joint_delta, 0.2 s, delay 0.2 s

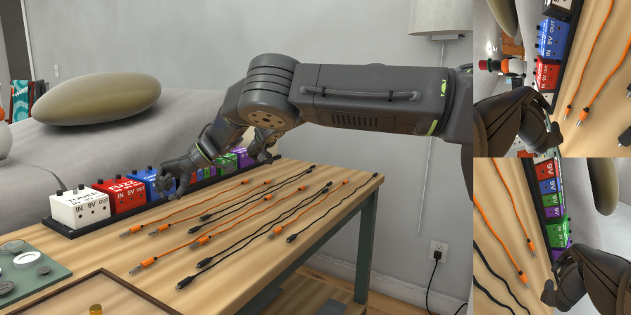R joints 94 9 -120 61 55 -77 55, 676 -163 840, -4 -64 -77, 100 -7 0, 7, tips 14 25 90, 15 53 91, 5 36 63, -8 34 56, -18 33 50. L joints 97 19 -124 66 53 -69 52, 687 244 839, -2 64 -77, -100 -3 0, 6, tips 14 -26 91, 15 -53 91, 5 -36 62, -8 -33 56, -18 -32 50. Torso joints 621. Base. Camera 84 754 1135, 59 -77 -25, -79 -61 -1

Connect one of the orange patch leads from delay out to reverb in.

R498498500494501502497499t500500500i499500500m500500500r500500500l500499500 L498498500495501502497501t500500500i500501500m500500500r500500500l500500500 B500500500
